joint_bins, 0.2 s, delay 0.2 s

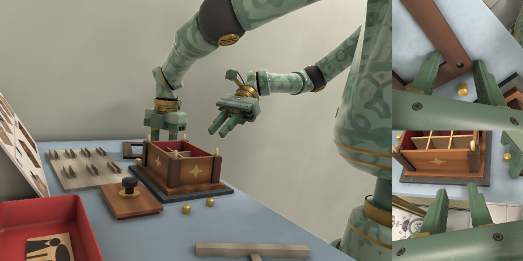R joints 52 27 -80 102 64 -41 6, 416 69 99, 20 76 -62, 97 -25 0, 26. L joints 74 7 -99 45 105 -78 -27, 561 102 12, 0 0 -100, -100 0 0, 44. Torso joints 375. Base. Camera 100 756 231, 48 -86 -18, -86 -50 9

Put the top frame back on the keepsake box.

128 128 128 128 128 128 128 60 144 149 126 173 134 115 159 78 128 128 128 128
